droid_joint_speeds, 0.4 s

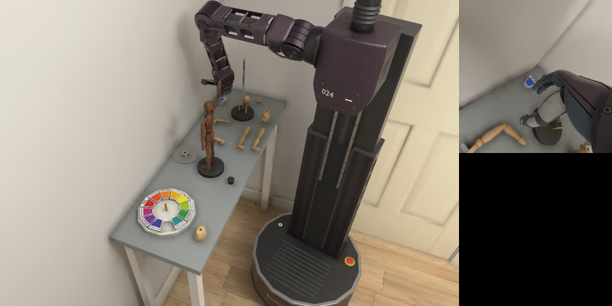R joints -36 94 -70 100 29 -31 -140, -66 -549 95, 6 -9 -99, -88 -48 -1, 54, tips 13 6 105, 20 72 105, 6 73 106, -8 34 55, -18 33 50. Torso joints 824. Base. Camera 1014 234 1042, -60 -41 -69, -56 83 0

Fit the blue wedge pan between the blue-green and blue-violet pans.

[-0.06, -0.42, -0.04, -0.75, 0.25, 0.28, 0.06, 0.33, 0.000, 0.000, 0.000, 0.000, 0.000, 0.000, 0.000, 0.000, 0.000, 0.000, 0.000, 0.000, 0.000, 0.000, 0.000, 0.000, 0.000, 0.000, 0.000]
